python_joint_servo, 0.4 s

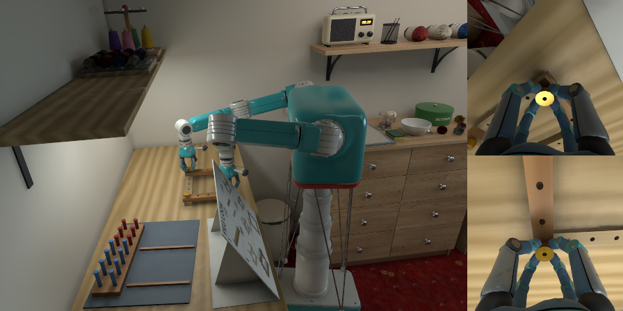R joints 76 16 -61 38 -108 85 162, 601 -126 51, -1 1 -100, 60 80 0, 20, tips 0 -17 122, 16 0 123, 0 17 123, -18 0 123. L joints 99 30 -107 104 -86 56 -162, 384 61 51, 0 0 -100, -30 95 0, 20, tips 0 16 122, 17 0 123, 0 -17 122, -16 0 123. Torso joints 440. Base. Camera 212 1232 792, 11 -89 -44, -99 -10 -5
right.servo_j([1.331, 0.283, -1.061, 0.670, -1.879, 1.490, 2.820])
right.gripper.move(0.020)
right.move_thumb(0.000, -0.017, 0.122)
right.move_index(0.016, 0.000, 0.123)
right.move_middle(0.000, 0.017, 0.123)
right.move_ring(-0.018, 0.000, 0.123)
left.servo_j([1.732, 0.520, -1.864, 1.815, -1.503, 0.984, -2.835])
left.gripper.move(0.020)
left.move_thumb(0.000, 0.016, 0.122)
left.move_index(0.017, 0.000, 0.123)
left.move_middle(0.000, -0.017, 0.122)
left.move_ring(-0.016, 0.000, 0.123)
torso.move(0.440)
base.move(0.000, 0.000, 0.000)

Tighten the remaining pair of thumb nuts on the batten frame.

right.servo_j([1.342, 0.285, -1.089, 0.662, -1.843, 1.481, 2.321])
right.gripper.move(0.028)
right.move_thumb(0.000, -0.021, 0.122)
right.move_index(0.020, 0.000, 0.123)
right.move_middle(0.000, 0.021, 0.123)
right.move_ring(-0.022, 0.000, 0.123)
left.servo_j([1.736, 0.522, -1.866, 1.814, -1.494, 0.982, -2.365])
left.gripper.move(0.028)
left.move_thumb(0.000, 0.021, 0.122)
left.move_index(0.021, 0.000, 0.122)
left.move_middle(0.000, -0.022, 0.122)
left.move_ring(-0.021, 0.000, 0.122)
